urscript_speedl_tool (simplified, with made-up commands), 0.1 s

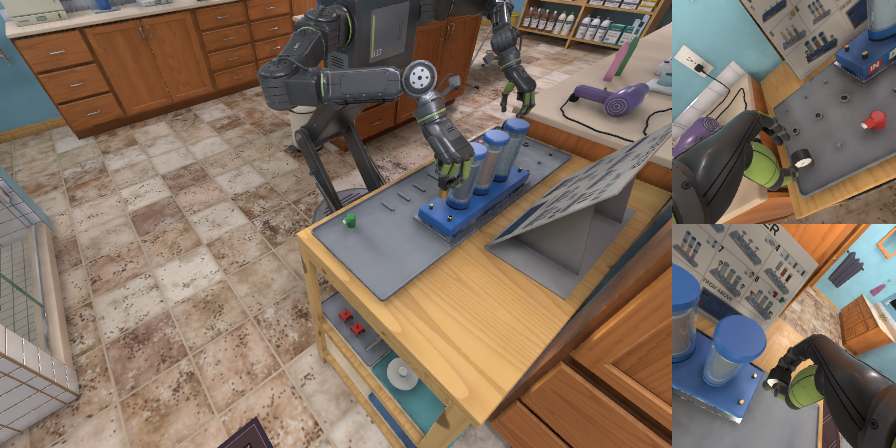R 237 434 571, 2 100 -3, 62 -3 -79, 13, tips 15 30 124, 23 58 125, 6 57 125, -10 43 56, -22 41 51. L 587 500 1037, 2 100 -3, -62 4 79, 41, tips 15 -19 124, 23 -74 126, 6 -75 126, -10 -40 66, -22 -39 60. Base. Camera 1379, -2 70 71, 100 3 0

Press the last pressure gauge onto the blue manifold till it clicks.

right: speedl(in_tool([-0.030, 0.003, 0.127, 0.00, 0.00, 0.00]), a=5)
right: rq_move(255)
right: set_thumb([0.000, 0.000, 0.000])
right: set_index([0.000, 0.000, 0.000])
right: set_middle([0.000, 0.000, 0.000])
right: set_ring([0.000, 0.000, 0.000])
right: set_little([0.000, 0.000, 0.000])
left: speedl(in_tool([0.000, 0.000, 0.000, 0.00, 0.00, 0.00]), a=5)
left: rq_move(147)
left: set_thumb([0.000, 0.000, 0.000])
left: set_index([0.000, 0.000, 0.000])
left: set_middle([0.000, 0.000, 0.000])
left: set_ring([0.000, 0.000, 0.000])
left: set_little([0.000, 0.000, 0.000])
set_base([0.000, 0.000, 0.00])
